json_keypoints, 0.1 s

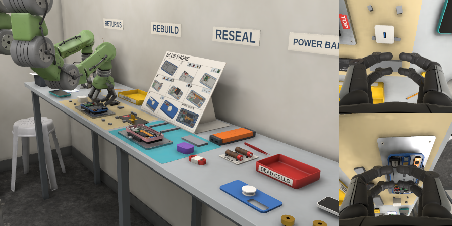R 450 102 37, 0 24 -97, -100 2 0, 4, tips 18 -11 130, 18 10 131, -18 10 130, -18 -9 130. L 503 362 58, 0 0 -100, -2 100 0, 11, tips 18 14 131, 18 -13 130, -18 -13 130, -18 13 131. Base. Camera -260 -1421 485, 56 78 -28, 81 -58 0
{"right": {"points": [449.5, 74.1, 153.5, 461.9, 102.2, 36.8, 437.5, 102.5, 36.9], "thumb": [18.4, -11.0, 130.2], "index": [18.4, 9.5, 130.6], "middle": [-18.4, 10.4, 130.2], "ring": [-18.4, -9.1, 130.5]}, "left": {"points": [502.6, 361.5, 178.5, 502.4, 377.5, 58.5, 503.0, 346.4, 58.4], "thumb": [18.4, 13.7, 130.9], "index": [18.4, -13.3, 130.5], "middle": [-18.4, -13.1, 130.3], "ring": [-18.4, 13.0, 130.5]}, "base": [0.0, 0.0, 0.000]}

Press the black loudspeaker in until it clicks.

{"right": {"points": [449.2, 73.3, 151.8, 459.4, 101.4, 35.1, 439.5, 101.8, 35.1], "thumb": [18.4, -7.0, 130.2], "index": [18.4, 4.5, 130.6], "middle": [-18.4, 6.4, 130.2], "ring": [-18.4, -4.1, 130.5]}, "left": {"points": [502.6, 361.2, 178.6, 502.4, 377.3, 58.6, 503.0, 346.2, 58.5], "index": [18.4, -13.1, 130.3], "middle": [-18.4, -13.4, 129.8], "ring": [-18.4, 13.4, 130.0]}}
